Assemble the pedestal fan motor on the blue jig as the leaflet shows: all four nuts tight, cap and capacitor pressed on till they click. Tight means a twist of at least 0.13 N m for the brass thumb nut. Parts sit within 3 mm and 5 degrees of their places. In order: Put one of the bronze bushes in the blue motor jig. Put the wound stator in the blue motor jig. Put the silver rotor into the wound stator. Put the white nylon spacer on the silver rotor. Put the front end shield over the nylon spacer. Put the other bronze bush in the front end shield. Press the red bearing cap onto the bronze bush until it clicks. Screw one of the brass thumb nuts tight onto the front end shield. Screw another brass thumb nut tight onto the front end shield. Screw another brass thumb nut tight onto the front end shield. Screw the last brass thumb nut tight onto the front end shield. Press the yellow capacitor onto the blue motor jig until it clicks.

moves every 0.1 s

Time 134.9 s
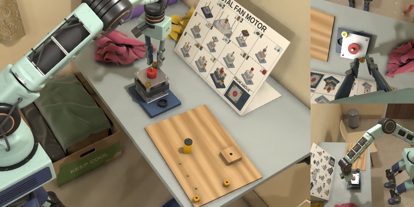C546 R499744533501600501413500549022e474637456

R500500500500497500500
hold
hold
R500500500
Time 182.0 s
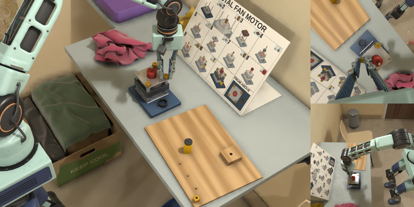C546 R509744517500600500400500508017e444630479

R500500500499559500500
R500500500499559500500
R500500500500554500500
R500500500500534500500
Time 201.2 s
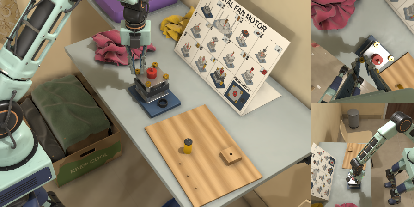C546 R484744522500600501599500487017e454619459

R500501500500559500500
R500501500500559500500
R500501501500559500500
R500501501500558500500
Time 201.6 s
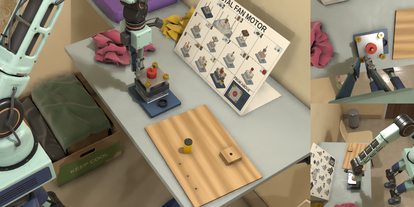C546 R484744522500600500552500415017e447618465

R500501501500558500500
R500501501500559500500
R500501501500559500500
R500501501500559500500
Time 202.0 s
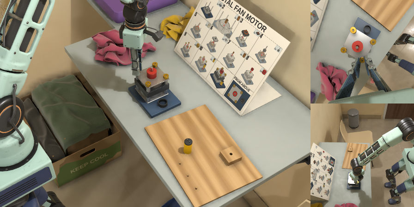C546 R484744522500600500466500406017e441618470

R500501500500558500500
R501500500500559500500
R501500500500558500500
R501500500500559500500
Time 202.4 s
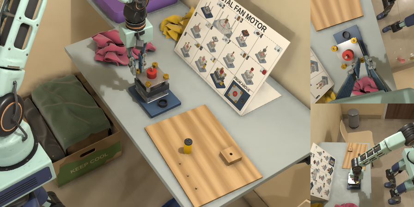C546 R484744522500600500406500467017e435620475

R500500500500559500500
R500500500499559500500
R501500500499554500500
R500500500499533500500
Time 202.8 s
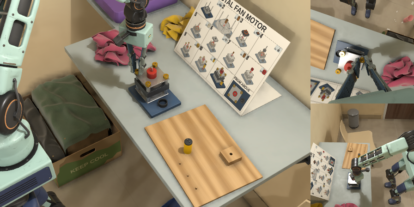C546 R485744522500600500414500551017e428622480

R500500500500511499500
hold
hold
R500500500500500500510
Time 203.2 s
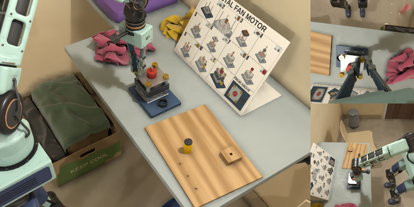C546 R485744522501600500419501559017e427622481

hold
hold
hold
R500500500500498500500
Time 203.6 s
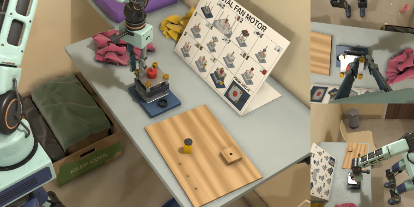C546 R485744522501600500419500559028e427622481

R500500500500486500500
R500500500500471500500
R500500500500457500500
R500500500500446500500
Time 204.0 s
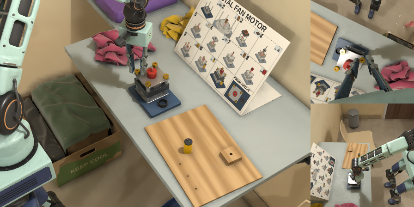C546 R484744522500600500403500523028e430621478

R500500500500442500500
R500500500500441500500
R500500500500441500500
R500500500500442500500
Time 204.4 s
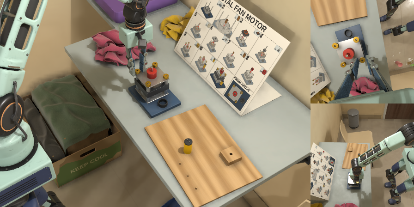C546 R484744522501600500421500439028e436619473

R500500500500442500500
R500500499500442500500e518498486
R500500499500441500500
R500500500500442501500
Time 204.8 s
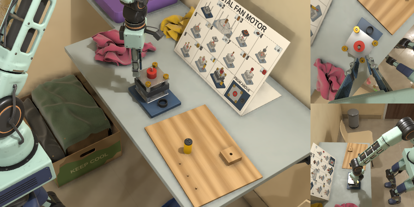C546 R484744522501600500498500400028e444618468

R499500500500442501500
R500500500500442500500
R500500499500441500500
R500500500500441500500
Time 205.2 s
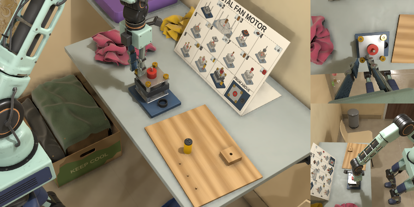C546 R484744522500600500577500436028e450619463

R501500500500442500500
R501500500500441500500
R500500500500441500500
R500500500500441500500
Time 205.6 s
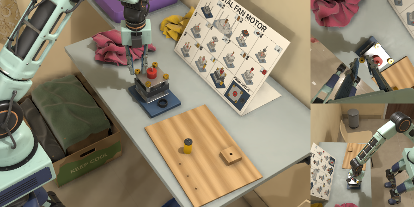C546 R484744523501600500598499519028e456620458

R500500500500441500500
R500500500500442500500
R500501500500442500500
R500501500500442500500
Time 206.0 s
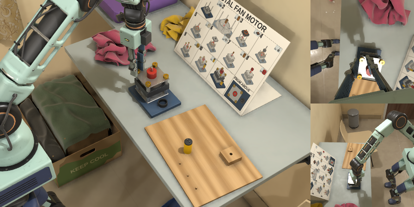C546 R484744523501600500547499588028e463623453

R500500500500441500500
R500500500500441500500
R500500500500442500500e518513488
R500500500500443500500
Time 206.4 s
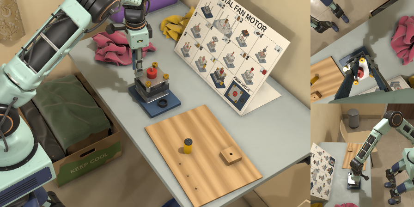C546 R484744523501600501460500592028e470627448

R500500500500450500500
R499500500500459500500
R500500500500471500500
R500500500500481500473
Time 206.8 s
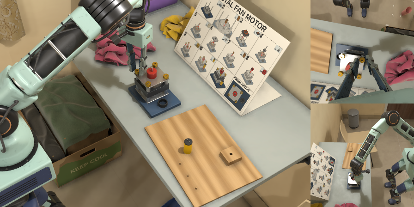C546 R484743523501600501414500551028e475631445

R500501500500491500500
hold
hold
hold
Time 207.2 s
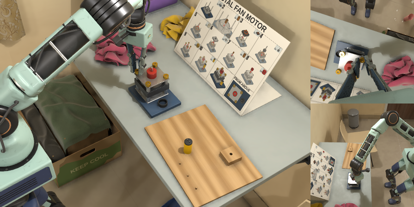C546 R484744523501600501410500544018e475632445

hold
R500500500500504500500
R500500500500524500500
R500500500500547500500
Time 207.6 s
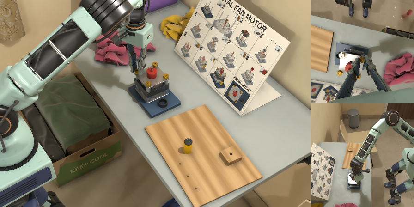C546 R484744523501600501418500557018e474631446

R500500500500557500500
R500500500500558500500
R500500500500559500500
R500500500500559500500
